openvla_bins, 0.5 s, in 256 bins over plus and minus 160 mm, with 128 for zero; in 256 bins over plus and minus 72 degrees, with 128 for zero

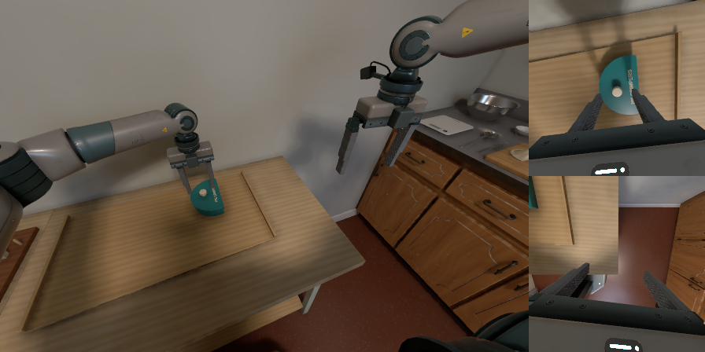R 258 -30 502, 0 75 66, 97 -15 17, 128. L -227 39 706, 0 75 66, 93 -23 27, 70. Base. Camera 591, 0 -75 -66

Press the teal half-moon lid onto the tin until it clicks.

128 128 128 128 128 128 255 127 116 66 128 128 128 140 128 128 128
